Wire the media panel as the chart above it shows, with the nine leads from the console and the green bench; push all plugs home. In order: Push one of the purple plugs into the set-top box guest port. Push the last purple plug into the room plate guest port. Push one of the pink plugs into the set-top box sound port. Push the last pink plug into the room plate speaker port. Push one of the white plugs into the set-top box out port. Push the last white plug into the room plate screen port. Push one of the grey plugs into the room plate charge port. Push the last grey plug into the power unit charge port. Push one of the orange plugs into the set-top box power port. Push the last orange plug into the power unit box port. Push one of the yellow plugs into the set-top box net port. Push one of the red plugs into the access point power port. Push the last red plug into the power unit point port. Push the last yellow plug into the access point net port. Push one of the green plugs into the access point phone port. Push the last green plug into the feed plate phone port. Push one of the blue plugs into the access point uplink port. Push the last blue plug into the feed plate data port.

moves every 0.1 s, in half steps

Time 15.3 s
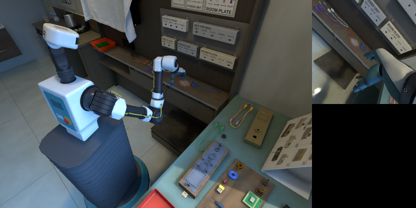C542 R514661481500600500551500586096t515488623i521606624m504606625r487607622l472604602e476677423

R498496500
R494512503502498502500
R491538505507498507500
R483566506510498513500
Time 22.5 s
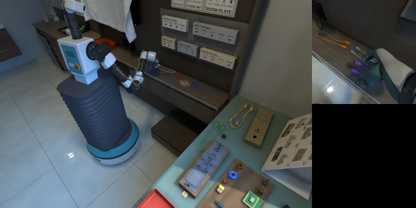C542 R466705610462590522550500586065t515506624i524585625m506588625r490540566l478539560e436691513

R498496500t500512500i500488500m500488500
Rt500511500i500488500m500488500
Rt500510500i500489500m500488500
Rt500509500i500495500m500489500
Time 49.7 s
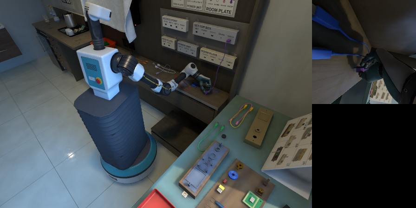C542 R579714514510564424597511523012t515533625i524560625m506559626r490540566l479539559e492684492

Rt499500500i500496500m500497500
Ri500495500m500500499
Ri500495500
Ri500495500
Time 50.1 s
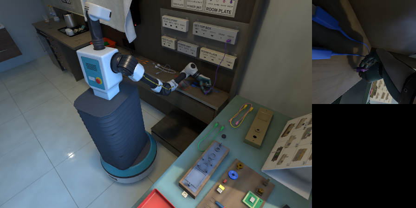C542 R579714514510564424597511523010t514532625i524555626m507558625r490540566l479539559e492684492

Ri500495500
Rt501507498i499498499m500498499
Rt502516495i498495497m499494497r500500497l500500498
Rt503524492i498492496m499490496
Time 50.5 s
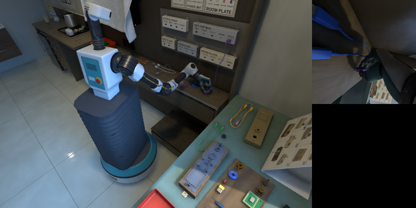C542 R579714514510564424597511523006t514534624i524554625m506558624r490540566l479539559e492684492

R498492500t503522492i498490496r500500497l501500497
R498484500t503518494i498491496m500492497r500500497
R496472502t502515495i498492497m500493497r500500497l501501498
R496460504r500500497l500500498
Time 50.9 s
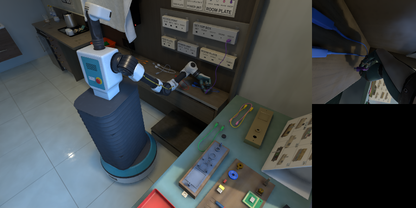C542 R579711515510564424597511523005t515536624i524554625m507557625r490540561l479540555e492683492

R497454508r500500497l500500498
R495454511l500500498
R495464509r500501497l500501498
hold
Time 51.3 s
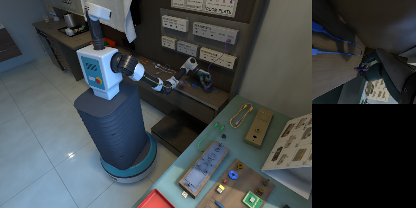C542 R578703517511564424597511523005t515536624i524554625m507557625r490540558l479540553e493682493

hold
R498496498r499501499l500501499
hold
hold
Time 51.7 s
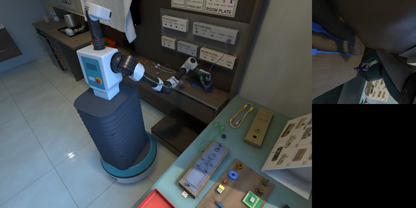C542 R578703516510564424597511523005t515536624i524554625m507557625r490541557l478541552e493682494

Rr500502499l500501499
hold
hold
hold
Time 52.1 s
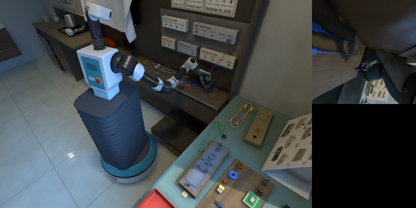C542 R578703516510564424597511523005t515536624i524554625m507557625r490543556l478542551e493682494

hold
R471490513503504492500
R445480528508508483500
R429456534513512470500
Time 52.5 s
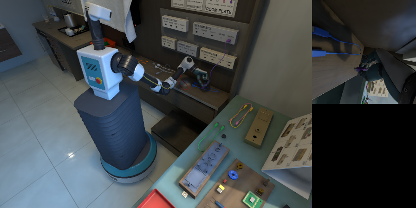C542 R572701520513566426598503520005t515536624i524554625m507557625r490543556l478542551e490684494

R431430528515516458500t502518494i498491497m499492497
R445410514514518450500t503520492i497490496m499491496
R460396501514520444500t503522491i497489495m499490495
R472390487514520442500t503523491m499489495
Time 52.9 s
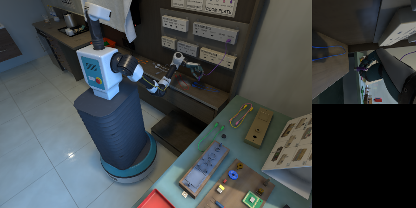C542 R562683523529567431594466506004t515536624i524554625m506557625r490543556l478542551e482688496

R476388481511520440500
R475388475509518441500
R473390471509516441500
R468392467507516439500
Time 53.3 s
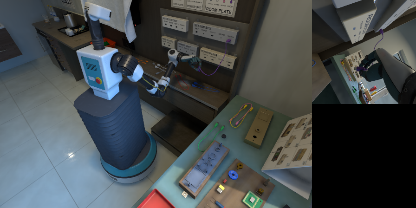C542 R558661518546557432572431491004t515536624i524554625m505556625r490543556l478542551e482689494

R464396468505516439500
R458402467503514437500
R454408467501512437500
R448418468499512438500
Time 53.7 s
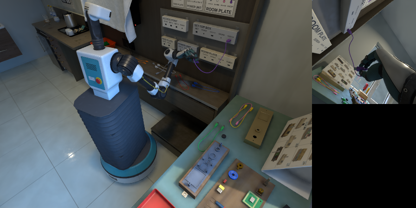C542 R550641511560535428534407484004t515536624i524554625m505556625r490543556l478542551e484690490

R444430470495510438500
R441446473491506439500
R439464475487504441500
R445486478484500449500
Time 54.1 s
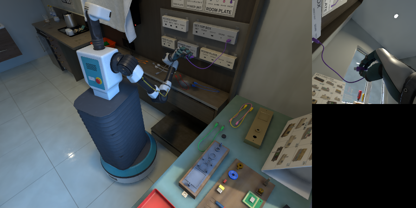C542 R539631506566507425497401488004t515536624i524554625m505556625r490543556l478542551e485691480

R458502481483498460500
R475504489489500477500
R489500495
R496496500500500498500t502516494i498492497m500493497
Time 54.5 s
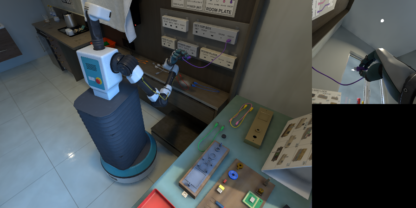C542 R534631504566490425479402495004t515536624i524554625m505556625r490543556l478542551e485692471

hold
hold
R498498498500502500500
R498504498
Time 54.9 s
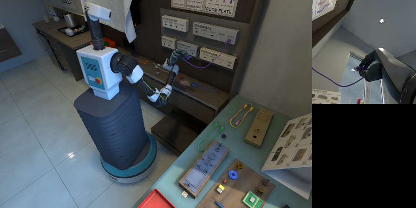C542 R534631504566489425479402495004t515536624i524554625m505556625r490543556l478542551e485692471

R498518500e504518496
R498538502498500500500e506538495
R498552502e507552495
R498548500e509550495
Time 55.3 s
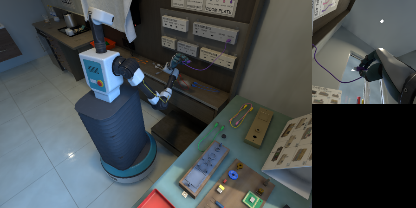C542 R534640504566489425479402496004t515536624i524554625m505556625r490543556l478542551e485698471

R496540498e512546497
R496526496502500500500e516542500
Re516526500
hold
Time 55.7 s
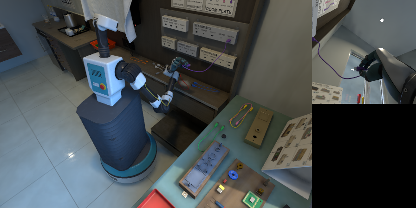C542 R534645504566489425479402496004t515536624i524554625m505556625r490543556l478542551e488707471

hold
hold
R496500498
hold
